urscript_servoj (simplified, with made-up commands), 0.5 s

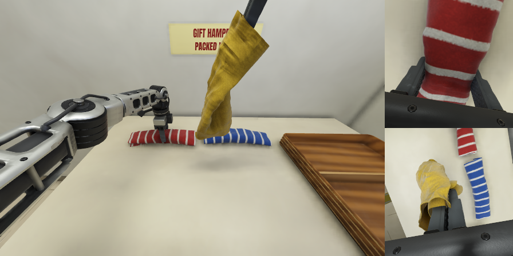R joints 141 27 -103 75 -48 95 -36, 439 -97 420, 18 25 -95, 98 -7 17, 2. L joints 90 4 -109 28 -73 81 -69, 619 133 30, 0 0 -100, 100 -3 0, 60. Torso joints 334. Base. Head 0 36. Camera 128 0 423, 81 0 -58, 0 -100 0
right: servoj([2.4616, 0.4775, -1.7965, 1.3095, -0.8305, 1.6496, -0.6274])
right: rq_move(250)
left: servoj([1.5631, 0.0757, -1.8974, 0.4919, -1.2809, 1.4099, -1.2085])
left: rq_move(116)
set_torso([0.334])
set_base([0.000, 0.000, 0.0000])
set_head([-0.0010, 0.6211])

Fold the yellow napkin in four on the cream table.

right: rq_move(255)
left: servoj([1.5630, 0.0773, -1.8971, 0.4911, -1.2803, 1.4105, -1.2112])
left: rq_move(47)
set_head([-0.0010, 0.6230])
